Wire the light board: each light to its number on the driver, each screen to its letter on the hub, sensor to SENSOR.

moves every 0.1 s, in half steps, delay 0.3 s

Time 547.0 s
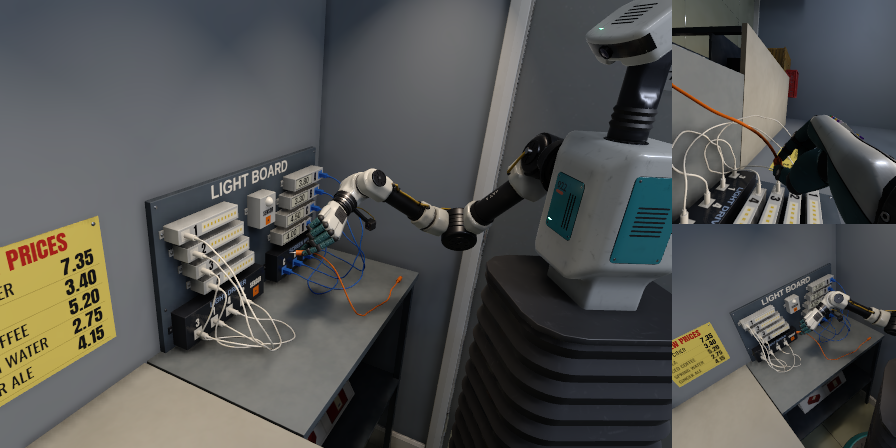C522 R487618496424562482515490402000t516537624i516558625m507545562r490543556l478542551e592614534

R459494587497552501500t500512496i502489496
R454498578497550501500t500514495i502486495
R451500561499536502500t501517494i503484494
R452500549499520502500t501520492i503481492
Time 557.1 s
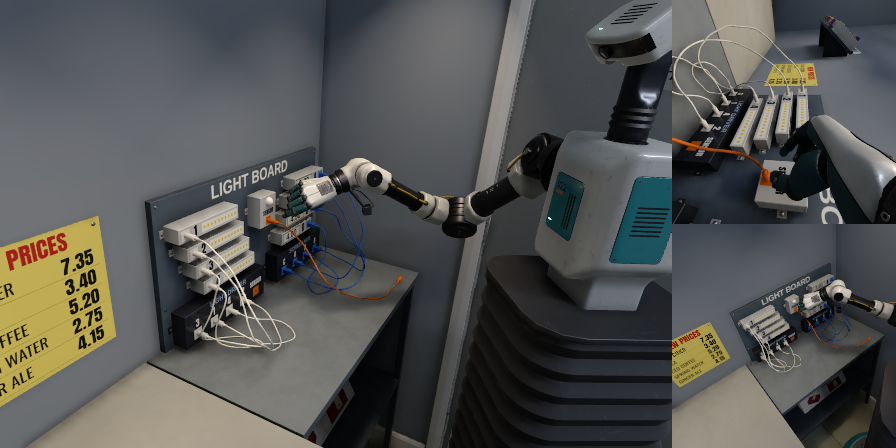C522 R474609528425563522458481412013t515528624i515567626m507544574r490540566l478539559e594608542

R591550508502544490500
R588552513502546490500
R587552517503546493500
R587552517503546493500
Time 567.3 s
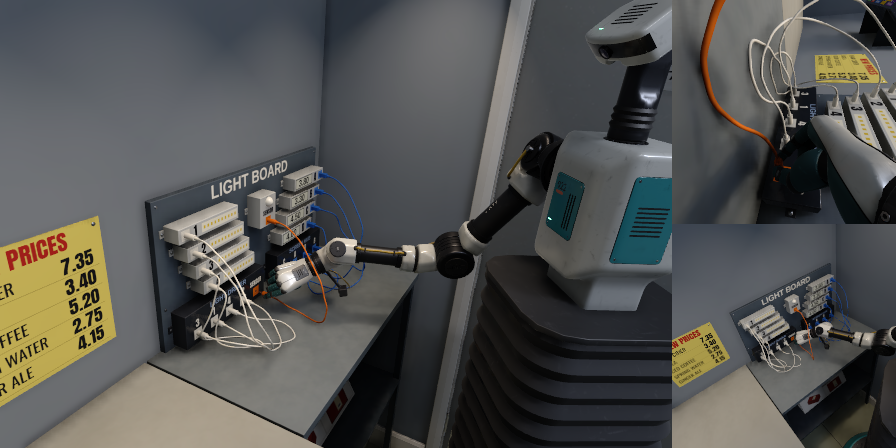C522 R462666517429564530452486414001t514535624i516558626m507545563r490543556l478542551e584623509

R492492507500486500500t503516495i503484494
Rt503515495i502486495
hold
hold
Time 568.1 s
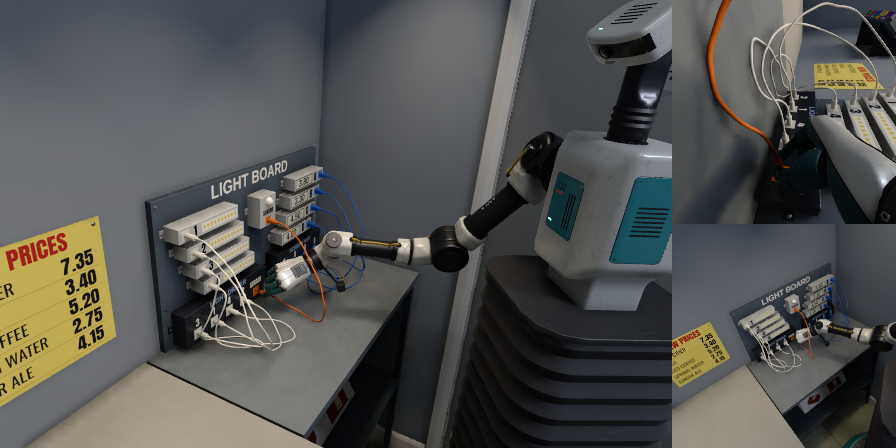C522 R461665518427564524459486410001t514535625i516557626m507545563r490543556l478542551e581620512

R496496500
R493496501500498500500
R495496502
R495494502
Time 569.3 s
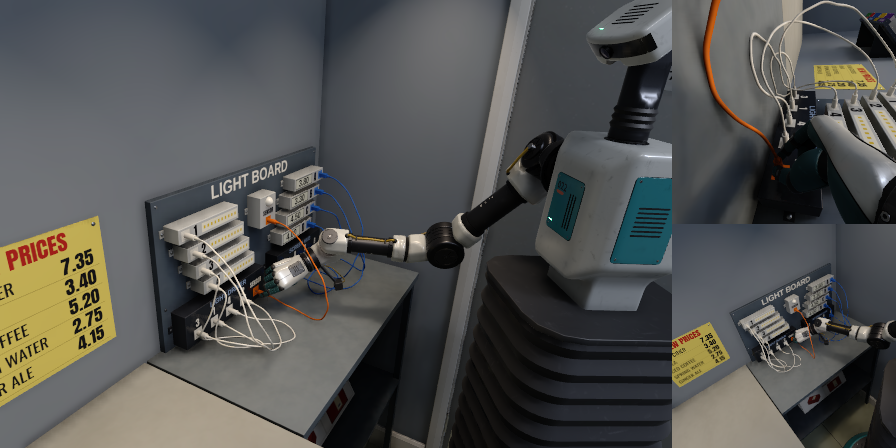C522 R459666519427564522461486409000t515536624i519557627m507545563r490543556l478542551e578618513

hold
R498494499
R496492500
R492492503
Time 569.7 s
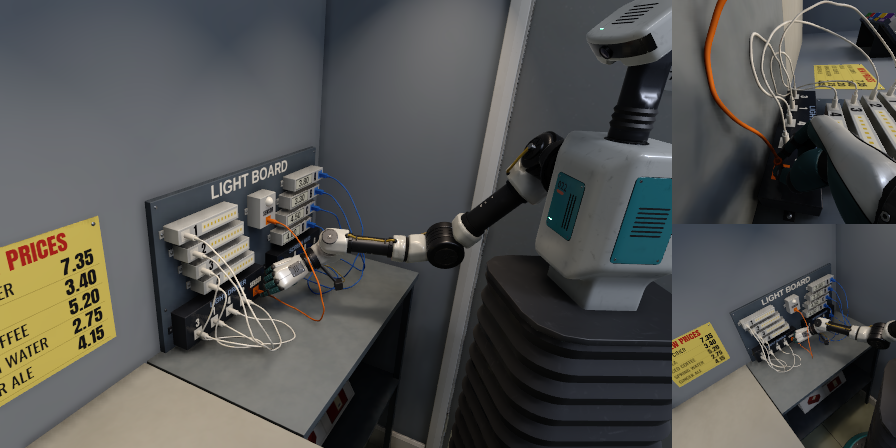C522 R459666519427565522461486409000t514536624i516557626m507545563r490543556l478542551e578618513

R490492502
R491494505
R492496503
hold
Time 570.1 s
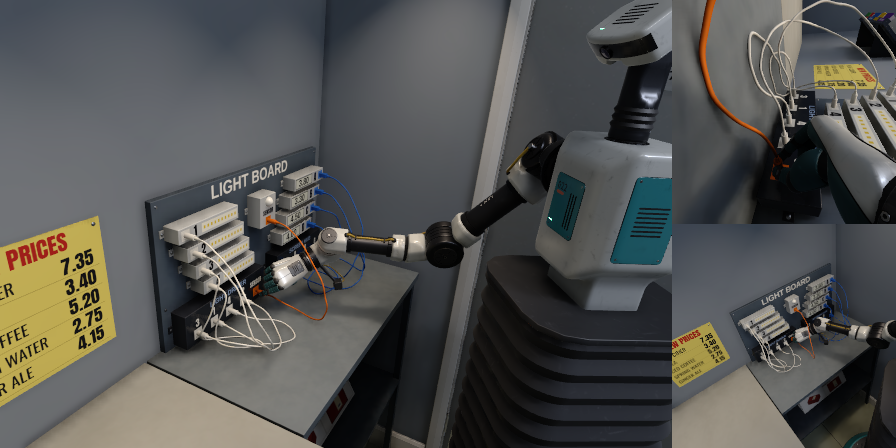C522 R458665519427565522461486409000t515536625i516557626m507545563r490543556l478542551e577617513

hold
hold
hold
R497494501t502520493i504480492
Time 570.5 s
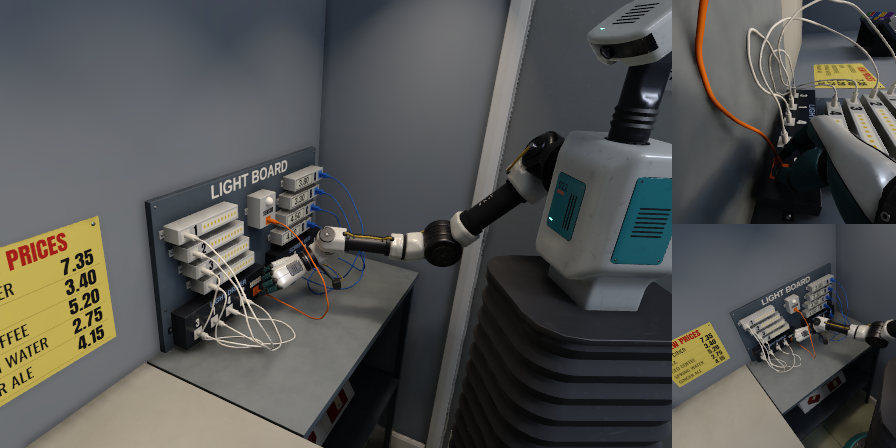C522 R458665519427565522461486409000t515536625i516557626m507545563r490543556l478542551e576617513

R500494500t500506498i501494498
Rt500499500i498501500
R503498497t500496500i494503499
R507498494497502501500t500494500i497505499m500500501
R515502491495504502500t500493500i498506499m500498504r500499502l500499501
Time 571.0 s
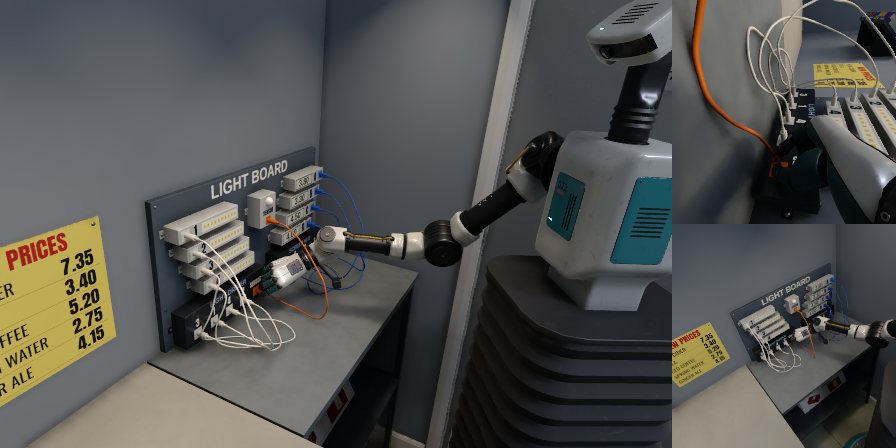C522 R458665519427565522460486409001t515536625i520558627m507545563r490543556l478542551e576617513

R521502487494504504500t500497500m500499504r500498506l501498505
R521502487494504504500i500501500m499499507r500498504l500498504
R515500491t500501500r500498507l501499506
Rt500501500m500500503r500499505
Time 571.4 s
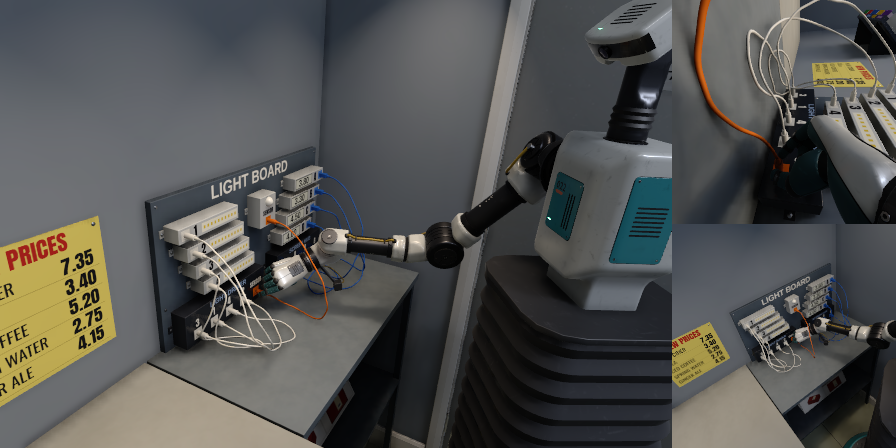C522 R459666519427564522459484410010t515529625i515564626m507544565r490542557l478541551e578618513

R502496496499500502500m500500502l501500504
Rm500500502r500500502l500500502
R503496499
Rm500500502r500500501
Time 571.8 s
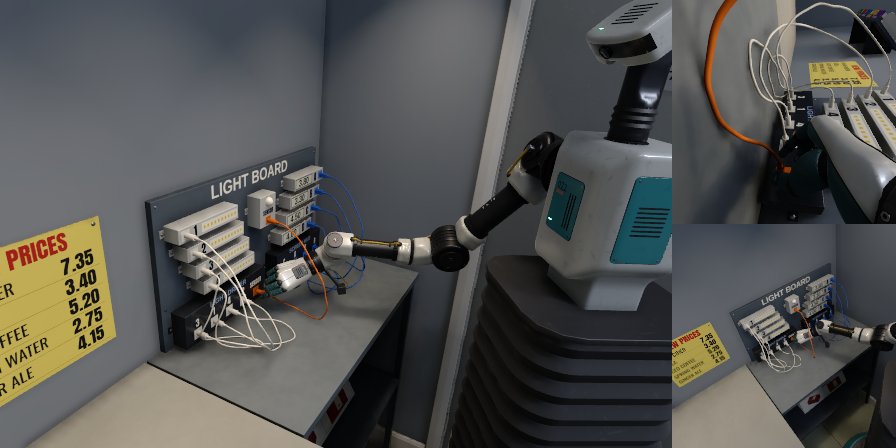C522 R461666517426564521458481411009t515530625i515564626m506543570r490540564l479539558e581620513

R502496501t500506500i501494500m500500502
R499494502502502501500
R498492504t500506500i501493500
R499494502t500506500i500493500
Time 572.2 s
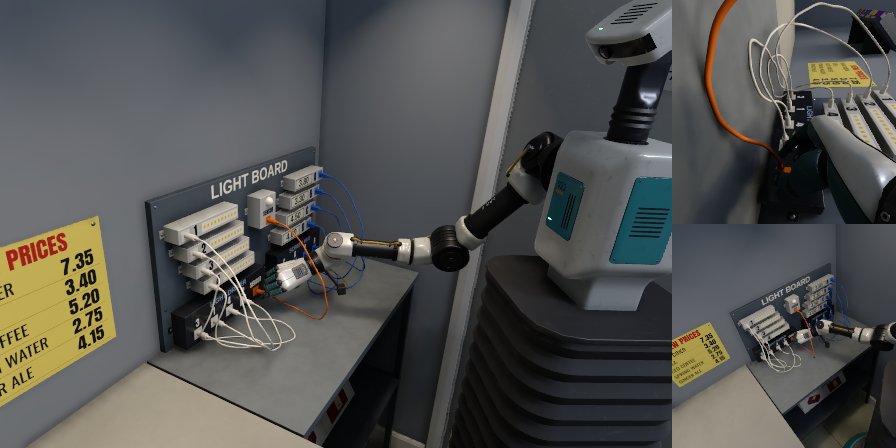C522 R461666517426563521458481411009t515530625i515564626m506543573r490540566l478539559e581620513

Rt500506500i500496500
Rt500507497i501491496
Rt500507497m500500499r500500498l501500499
R495496502m500500498l501500498
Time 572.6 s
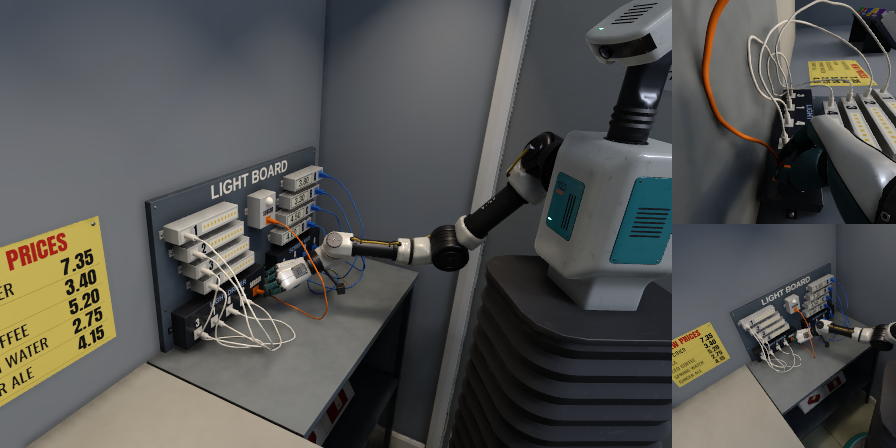C522 R461666518426563522458481411000t516536625i516557627m506543574r490540566l478539559e581620513

R495496502t500507497r500500498
Ri501494498m500500498r500501498
R493494501l500500499
R491494505
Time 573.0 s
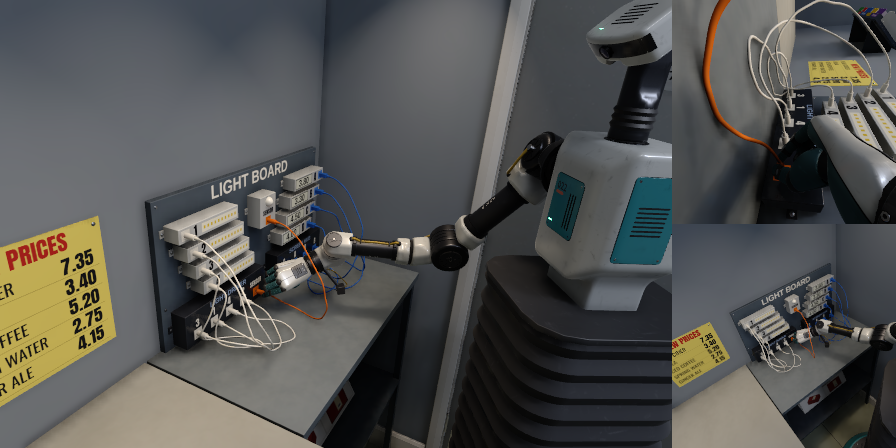C522 R460666518426563522458481411000t516537624i516555625m506543572r490540564l479539558e581620513

R489492506
R485492509
R482492510
R480492511
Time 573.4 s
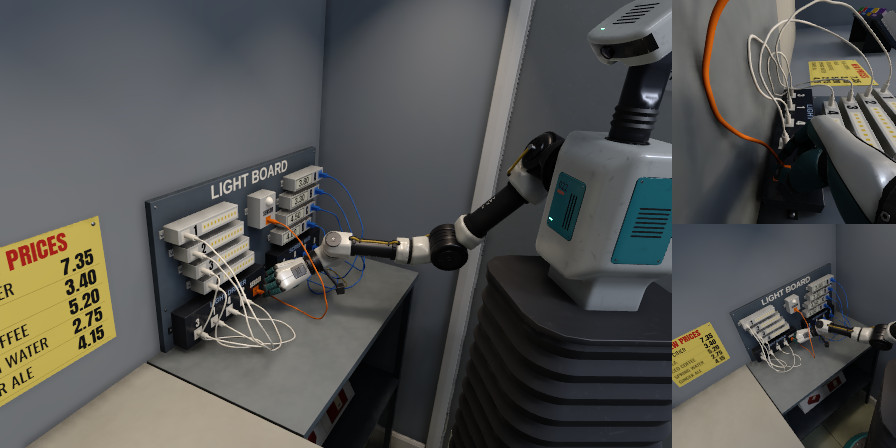C522 R460666518426564522458481411000t516537624i517556625m506543571r490541563l479539557e580619513

R480492511
R482492512
hold
hold
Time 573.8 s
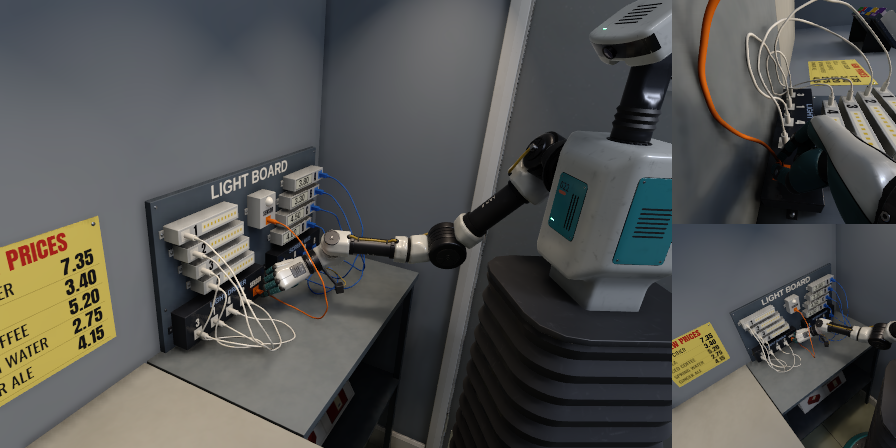C522 R459666518426564521458481411000t518536624i517556625m506543571r490541563l479539557e578618513

Ri502489496m500500499
Rt495507498i502487496r500500499
Rt495508498i502486495l500500499
Rt495510497i502485495m500500499
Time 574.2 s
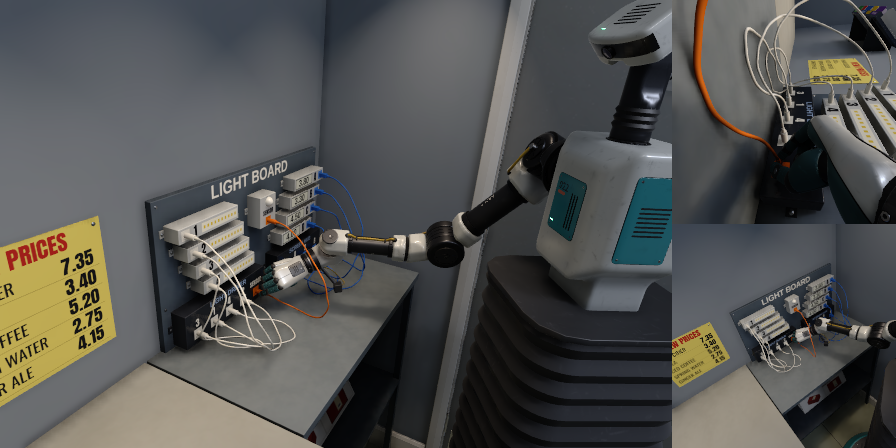C522 R458666519426564522458481411000t520538623i516559626m506543571r490541563l479539557e577617513

Rt496508498i501488496
R495494502t498502499i500496499
R500494500t500499500i500501500m500500501l500500501
R500494500t500496500i500503500
R501494498t500494500i500505500
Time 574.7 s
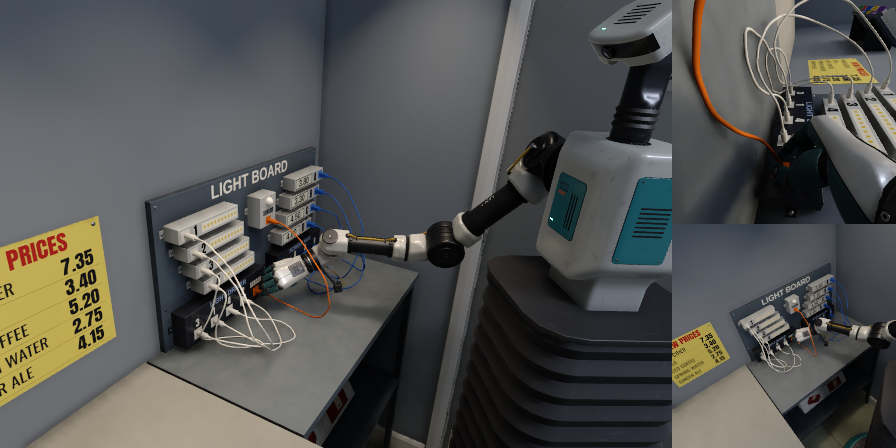C522 R458666519426564522458481411000t520538624i517558626m506544570r490541562l479539556e577617513

R506492496t496490500i499508499m500500502r500500502l500500501
R512488492t496493500m500500502l500500502
R524480486t496496501i499503500m500500502r500500502
R533470484m500500502r500500502
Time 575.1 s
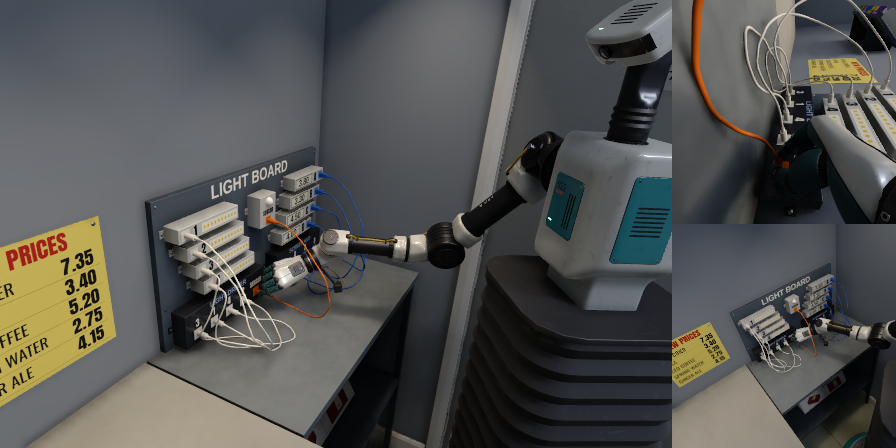C522 R458665520426563522457481412004t521534624i516562626m506544571r490541562l478539557e578618514

R542464479t498500500l501500501
R544462480t499500500
R531472485r500499501
hold
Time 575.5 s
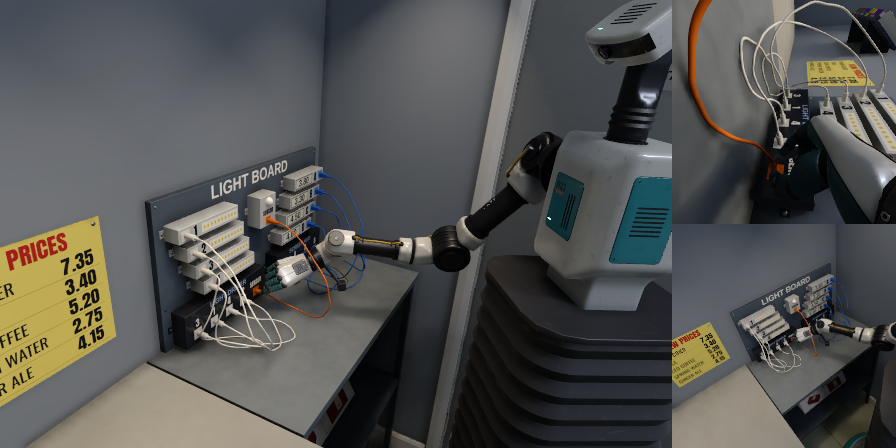C522 R462663518426563522457481411013t516527624i515567626m507543573r490541564l478539559e584621514

hold
hold
hold
hold
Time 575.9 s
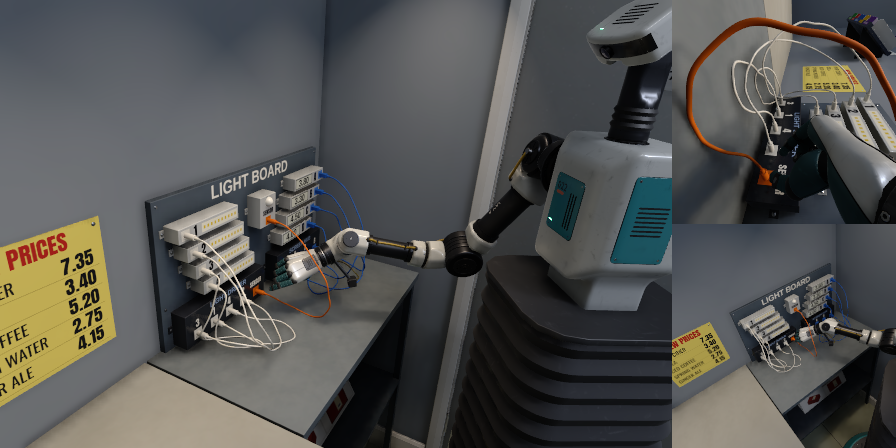C522 R468658515426563522457481411013t515527624i515567626m507543574r490540566l479539559e591624515

R496504500t500501500i500498499
R488514501t500508498i501490497r500500499
R480522506t500503500i500497500r500501500
R474524508t500510497i501490497m500500499r500501499l500500499
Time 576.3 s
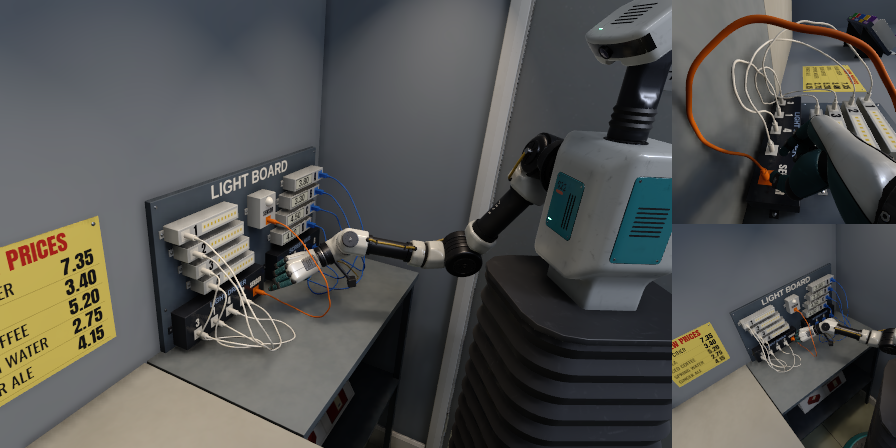C522 R467658515426563522457481411013t515527624i515567626m507543574r490540566l479539559e591624515

R473522507t502519493i503482493m500500497r500500497l500500497
R478520505t500503499i500497499m499500500r499500500l500499500
R483514503t501505499i501495499m500500498r500500499l500500499
R488510503t499489504i498511504m500500502r500500502l500500502
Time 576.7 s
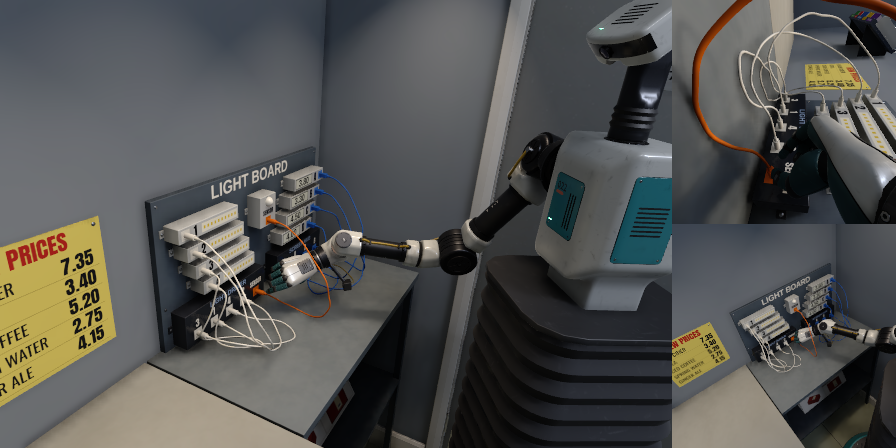C522 R464662517426563522458481411005t515533624i516561625m507543574r490540566l479539559e586622514

Rt499488504i498510503
Rt499487503i498512503
Rt500495501i499504501
Rt500501500
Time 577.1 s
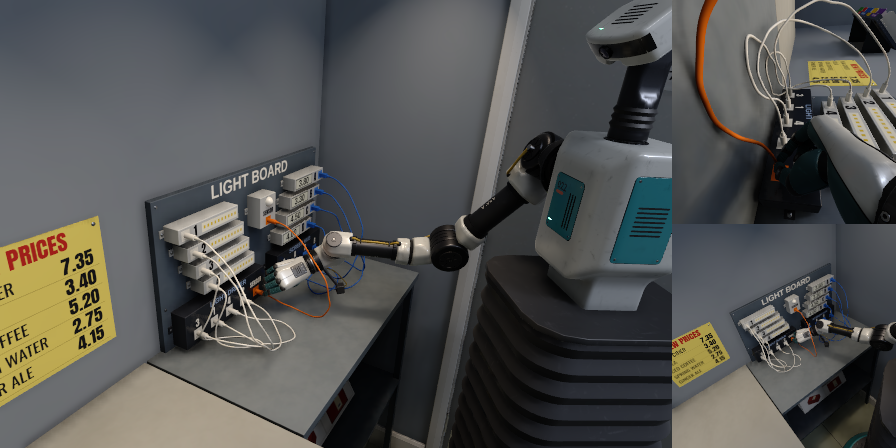C522 R460665518426563522458481411000t515539622i517554623m506543572r490540564l479539558e580619513

Ri500499500
hold
R503496499
R503496499
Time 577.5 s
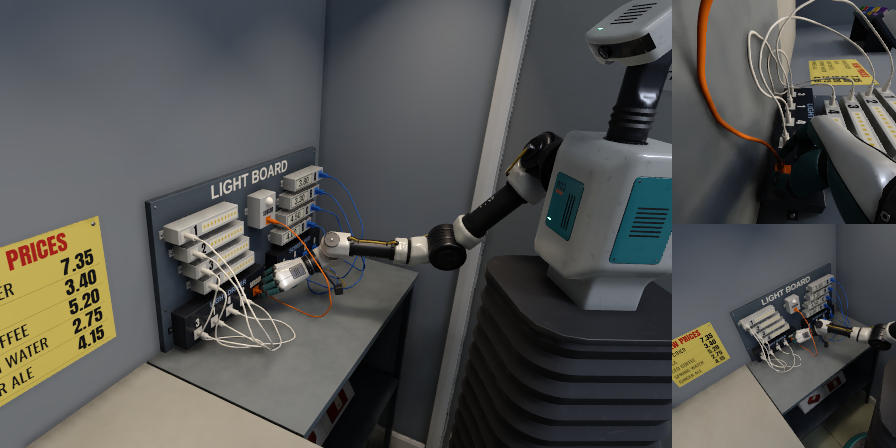C522 R459666518426563522457481411011t515528625i515564626m506544574r490540566l479539559e579619513

hold
hold
R504494500t500506500i501494500
hold
R503494499t500506500i501493500
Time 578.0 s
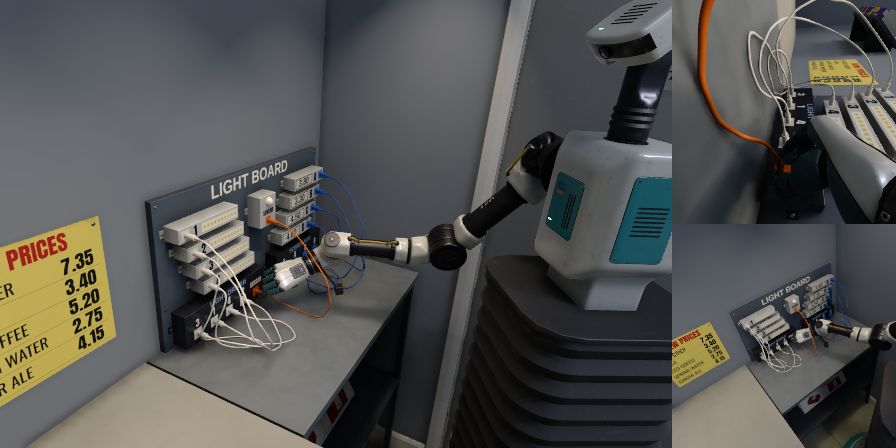C522 R459666518426563522457481411009t515530625i515564626m506544574r490540566l479539559e580619513

Rt500506500i500493500
Rt500506499i500499499
Rt501510496i502489496m500500499r500500499l500500499
R497494501t501509496i502491496m500500497r500500498l500500498
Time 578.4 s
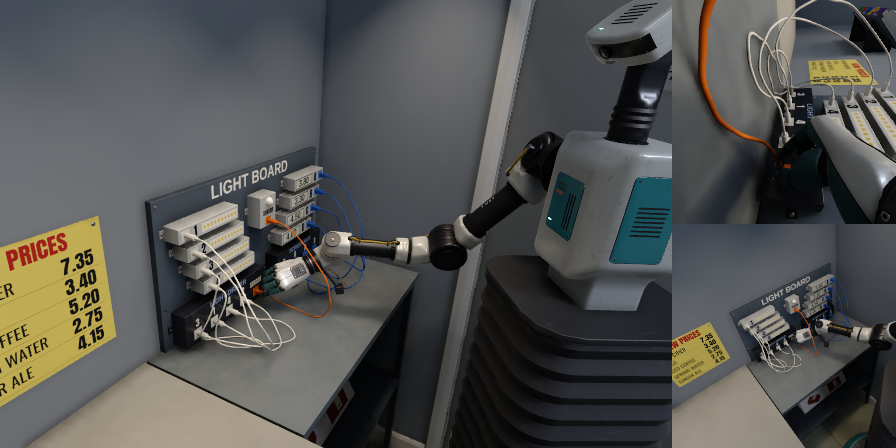C522 R459666518426563522457481411001t515535625i516558626m506544574r490540566l479539559e580619513

Rt500508497i501490497r500500497
R497494501t500509498i501490497m500500497l501501498
R495494502r500501498
R492494503t500510497
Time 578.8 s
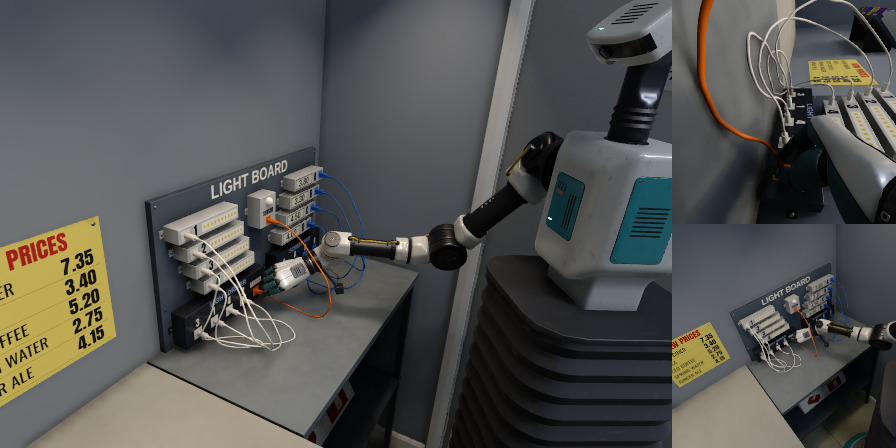C522 R459666518426563522458481411000t516538624i517556626m506544572r490540564l478539558e580619513

R490494507l500500499
R488492508
R485492509
R482492510
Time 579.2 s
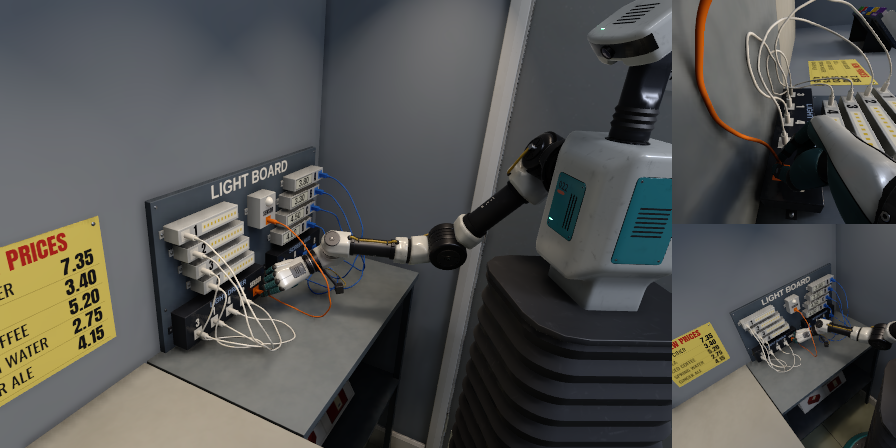C522 R459666518426564522458481411000t516538625i516555626m506544570r490541562l479540557e579619513

R479492513t498508497i501492497
Rt499508497
hold
hold
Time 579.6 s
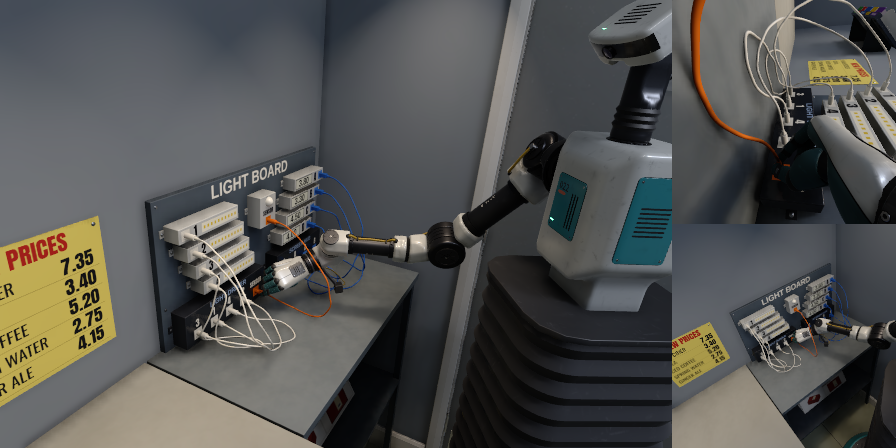C522 R459666518426564521458481411000t517538625i516555626m506544570r490541562l479540556e578618513

hold
R492494507t499504499i500496499
R503494503t499500500i500500501
R504494502t500498500i500502500
R502492501t501495500i500504499
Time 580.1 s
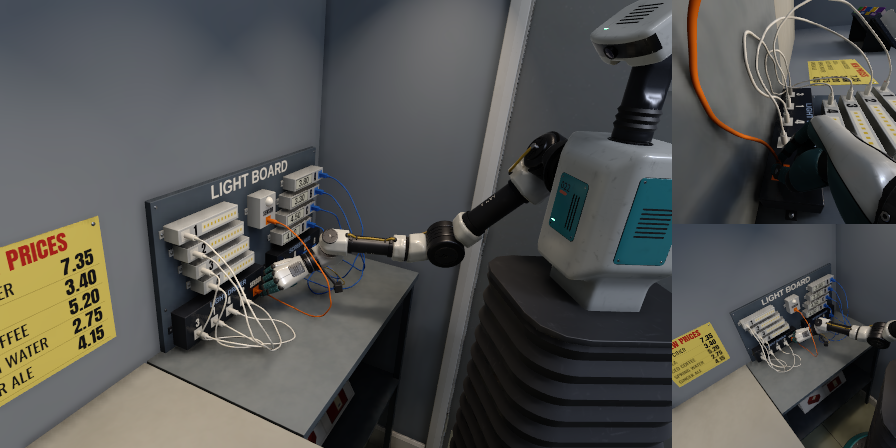C522 R459666518426564521458481411000t517537624i516555625m506544570r490541562l479540556e577617513

R503490499t500490500i499509499m500500501r500500501l500500501
R509484495t499492500i499511499m500500502r500500502l500500502
R522478490t498495500i499509500m500500502
R533472484i499503500m500500502r500500502l500500502
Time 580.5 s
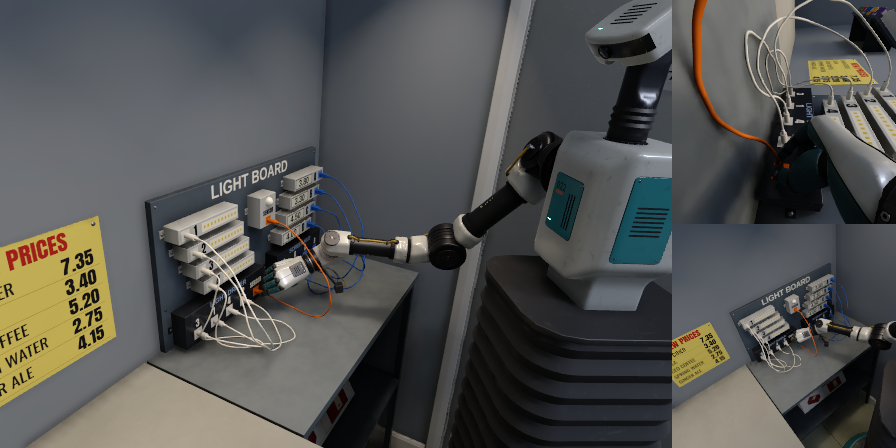C522 R459665519426563522458481411002t518534624i516558625m506544570r490541562l479540556e579619513

R544466480m500500502
R545462478t499500500i500498500r500500502
R531472485r500499501l500499501
Rm500500501
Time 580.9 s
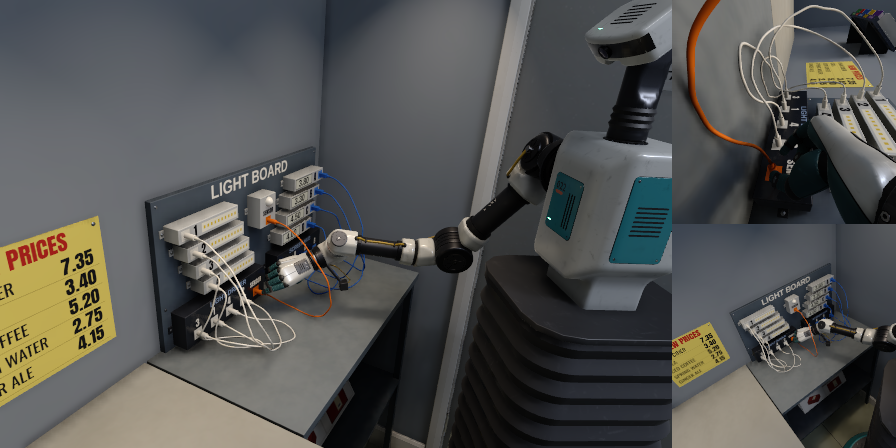C522 R463662517426563522457481411013t516527624i515568625m507544572r490541564l478540558e584621514

hold
hold
Rl501500500
hold
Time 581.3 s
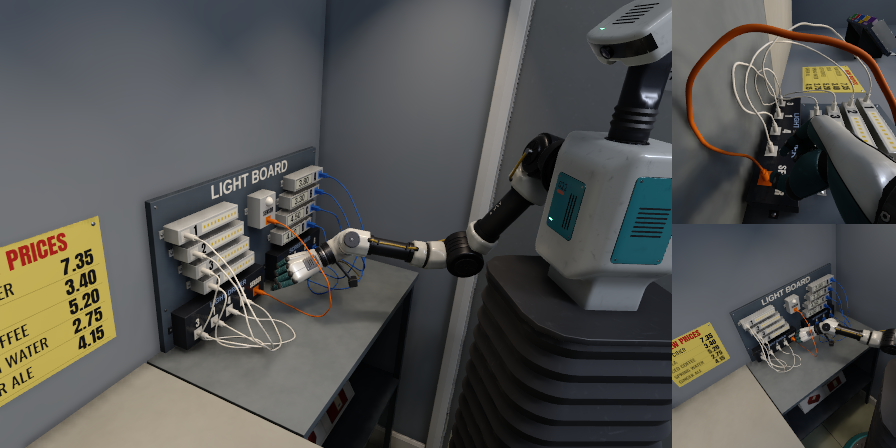C522 R468658515426563522457481411013t515527624i515566625m507543574r490540566l478539559e591624515

R499498497
hold
hold
hold
R515492511500504500500
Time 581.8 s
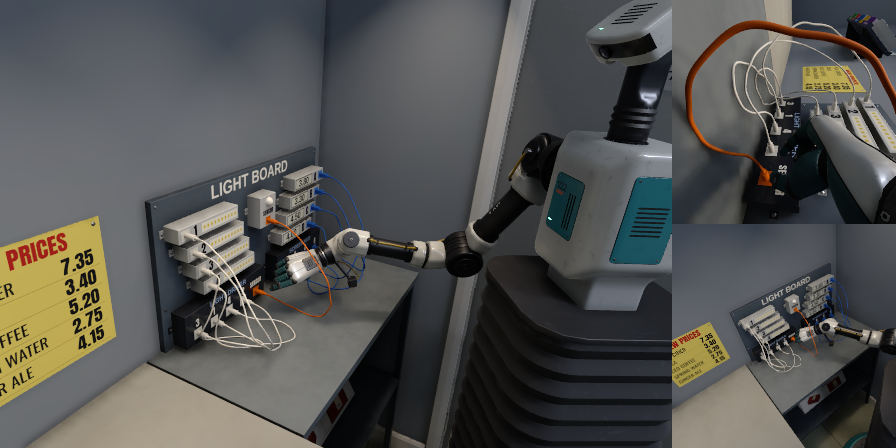C522 R468658515426563522457481411013t515527624i515566625m507543574r490540566l479539559e591624514

R529488524500508500500
R546482538500514500500
R555480542500516500500
R562476543500520500500
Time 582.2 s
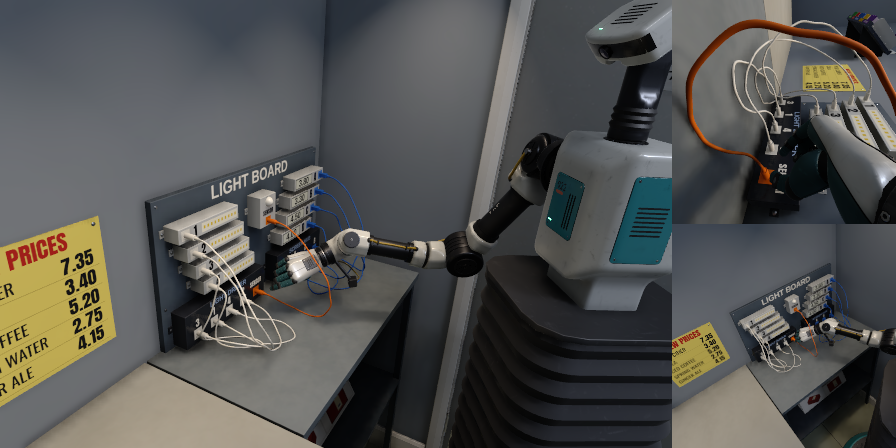C522 R469658516426563523456481412013t515527624i515566625m507543574r490540566l479539559e591624515

R563474541502520501500
R564472538502522501500
R567472532500522500500
R567470526500524500500
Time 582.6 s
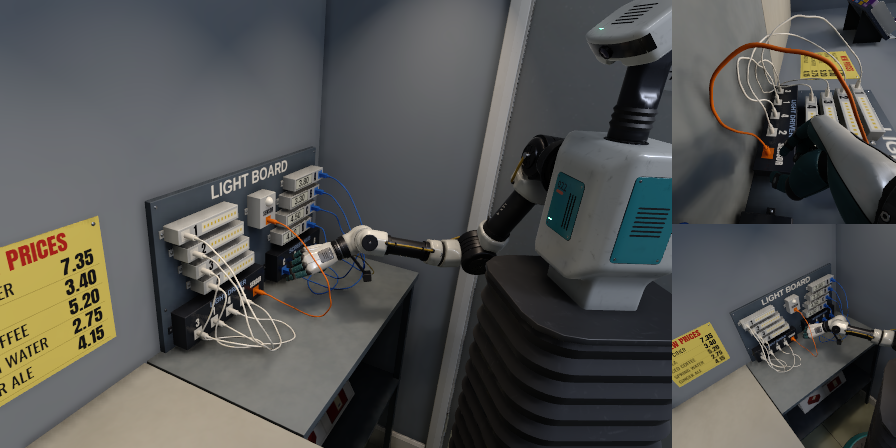C522 R480654525429563531446481418013t515527624i515566625m507543574r490540566l479539559e603625521

R565468521500522500500
R556470512500520500500
R543476506500516500500
R526486501
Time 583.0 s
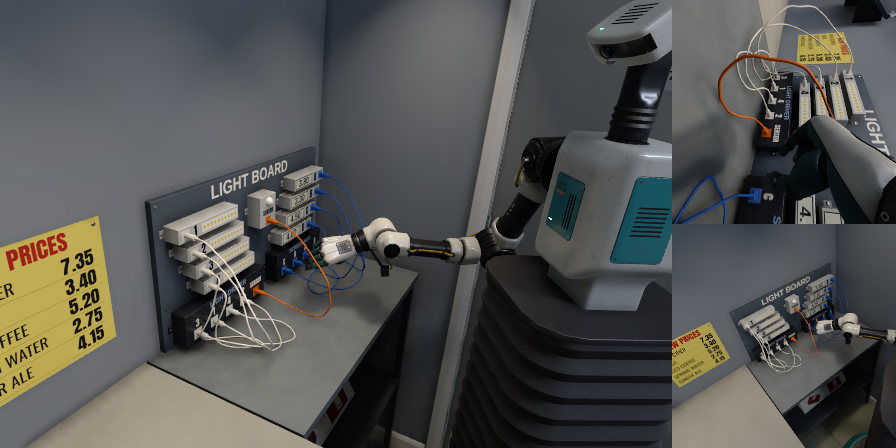C522 R493649531435563542435481427013t515527624i515566625m507543574r490540566l479539559e617624527

R509494500
hold
hold
R499498497
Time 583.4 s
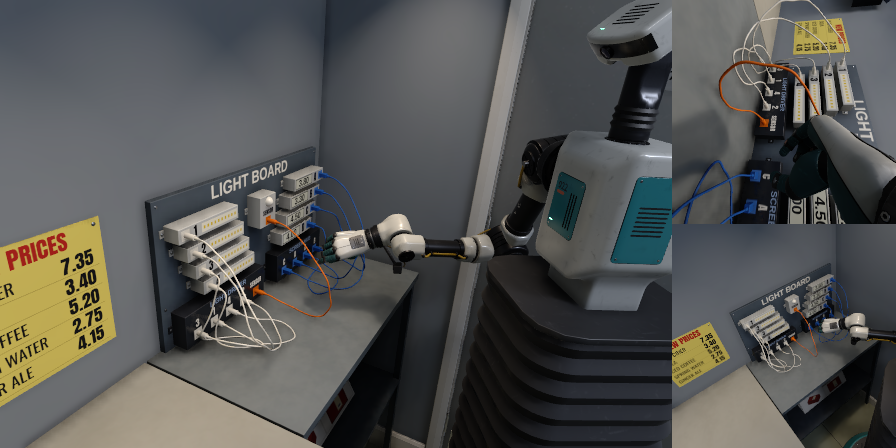C522 R501645533439563547429481433013t515527624i515566625m507543574r490540566l479539559e625623531

R503496497502502501500t500493500i500507500
R519488497502508501500t500481500i500519500
R539478496502514501500t500478500i500522500
R561466492500520500500
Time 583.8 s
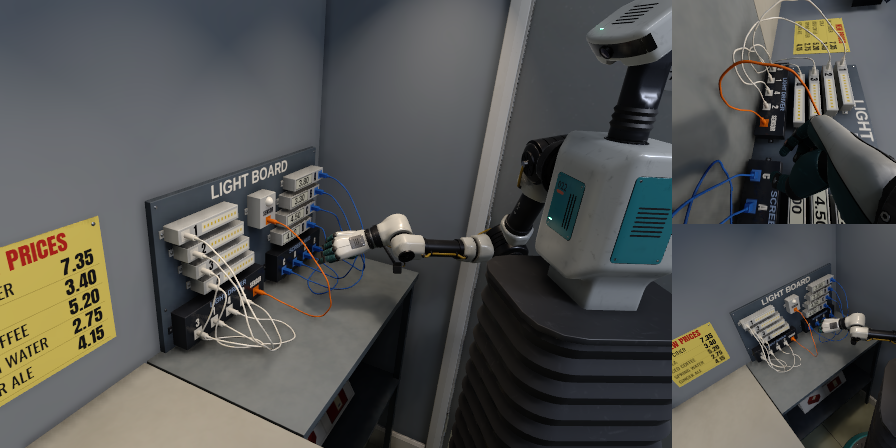C522 R501645533439563547428481433013t515527624i515566625m507543574r490540566l479539559e626622531

R574456487500524500500
R577452480500524500500
R577450475500524500500
R573450469500522500500
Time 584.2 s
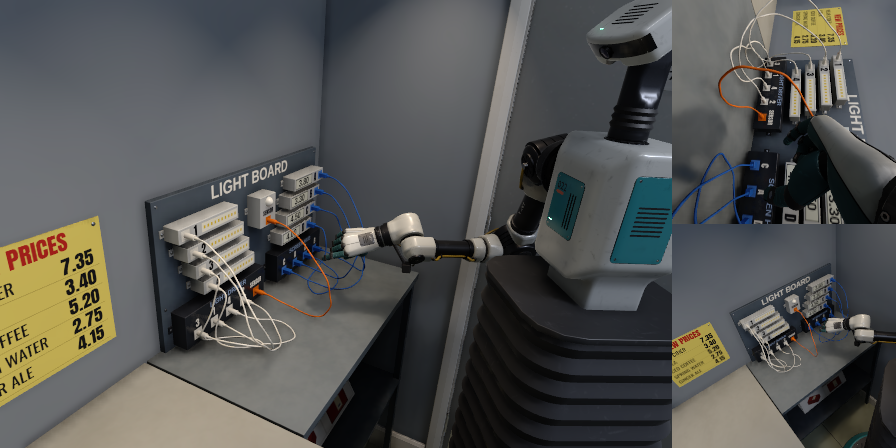C522 R510641533444563554422481440045t515506625i515589625m507543574r490540566l479539559e631622531

R570452466500520500500
R559458467501518498500
R543468473501514498500
R523480484
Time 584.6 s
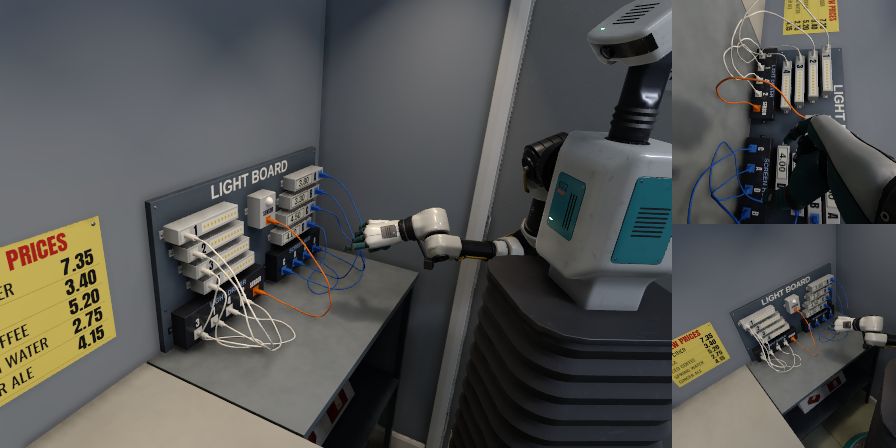C522 R525631528452563561414481453047t515504624i515589625m507543574r490540566l479539559e642622527

hold
hold
R496500498
hold
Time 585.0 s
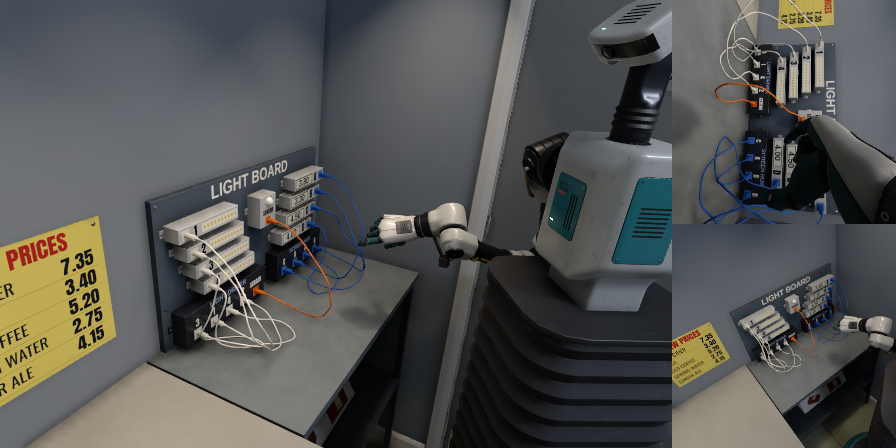C522 R533626524457563565410481460047t515504624i515589625m507543574r490540566l479539559e647627510

hold
hold
hold
hold
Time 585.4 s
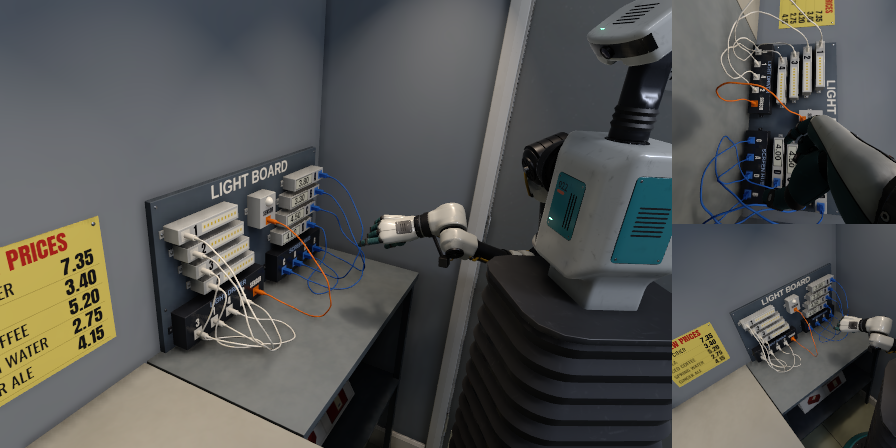C522 R533626524458563565410481460047t515504624i515589625m507543574r490540566l479539559e647627510

hold
hold
hold
hold
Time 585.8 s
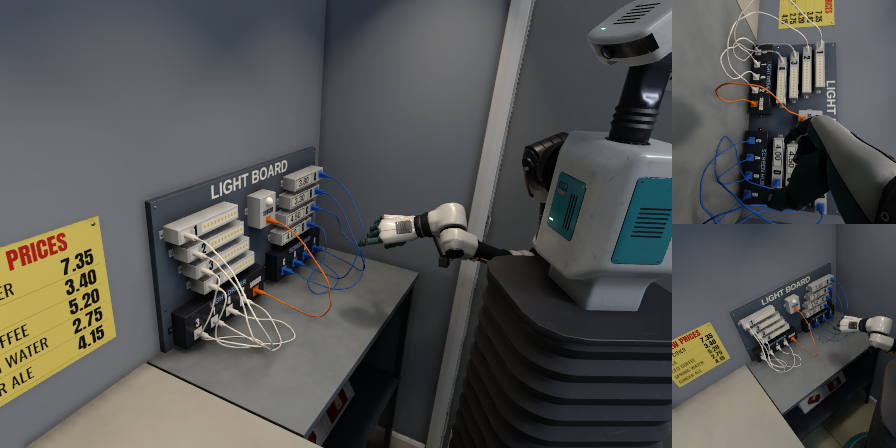C522 R533626524458563565410481460047t515504624i515589625m507543574r490540566l479539559e647627510

hold
hold
hold
hold
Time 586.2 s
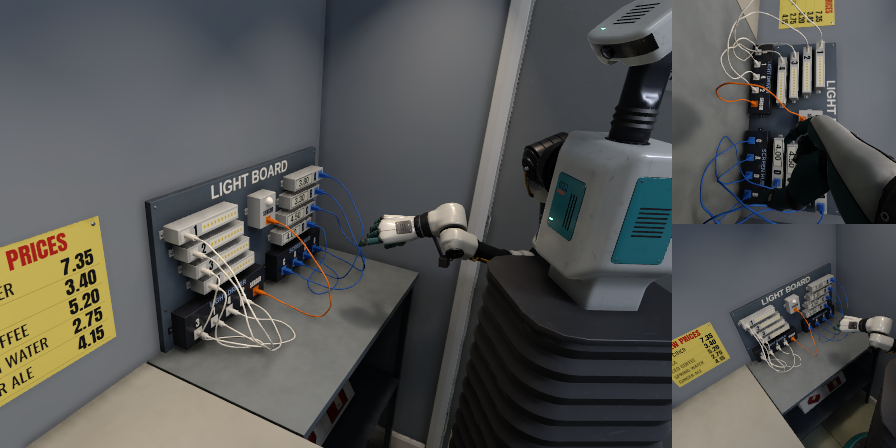C522 R533626524458563565410481460047t515504624i515589625m507543574r490540566l479539559e647627510

hold
hold
hold
hold
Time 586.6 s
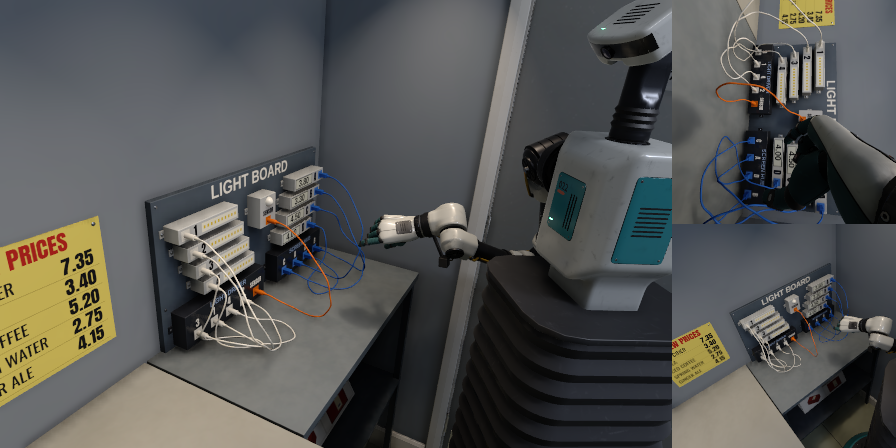C522 R533626524458563565410481460047t515504624i515589625m507543574r490540566l479539559e647627510

done
